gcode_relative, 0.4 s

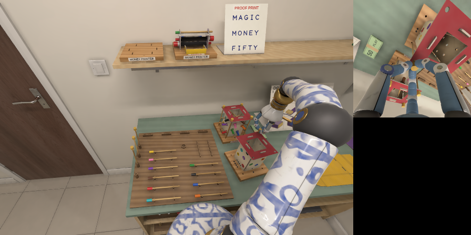R 527 -291 1002, 2 7 -100, -21 98 7, 8, tips 0 -8 146, 13 8 145, -11 7 145. Base. Head -2 43. Camera 23 148 1564, 73 -2 -68, -3 -100 0

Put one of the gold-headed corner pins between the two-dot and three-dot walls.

G91 G1 X0.2 Y0.8 Z-2.5 A-0.5 B-0.5 C0.0 S5.2
